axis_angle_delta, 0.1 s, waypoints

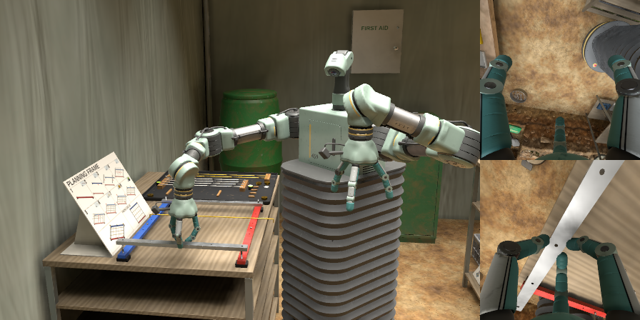R 622 -107 76, 7 0 -100, -69 -72 -5, 24, tips 0 -26 147, 15 11 144, -12 11 144. L 383 418 327, 0 0 -100, 0 -100 0, 142, tips 0 82 147, 71 -41 147, -71 -41 147. Base. Camera 1301 1242 743, -54 -80 -26, -83 56 -2

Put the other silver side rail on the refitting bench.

right position: -0.1 -0.2 0.0; rotation: 0.30 -0.95 -0.04 0.2; gripper: 0.9; thumb: 0.0 1.6 -0.7; index: 0.1 -0.8 -0.1; middle: 0.1 -1.3 -0.3
left position: 0.0 0.0 0.0; rotation: 0.73 -0.64 0.25 0.1
base: 0.0 0.0 0.0
